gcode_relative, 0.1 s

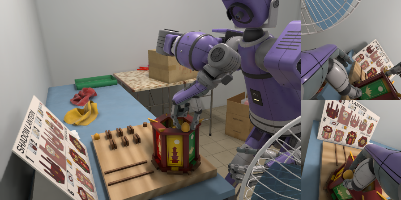R 442 114 193, 0 0 -100, 85 -53 0, 16, tips 16 26 125, 15 68 125, 7 45 70, -10 43 61. L 340 229 113, 56 -82 -7, -81 -57 11, 70, tips 15 -4 124, 21 -89 126, 4 -89 125, -12 -90 122. Base. Camera 751 644 486, -33 -89 -32, -93 37 -5

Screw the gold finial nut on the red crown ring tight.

T1 G91 G1 X0.0 Y0.0 Z0.0 A0.0 B0.0 C0.0 S15.3
T1 M100 (thumb) -6.3 2.6 -0.1
T1 M100 (index) 6.0 -2.0 -0.1
T2 G91 G1 X0.0 Y0.0 Z0.0 A0.0 B0.0 C0.0 S69.7
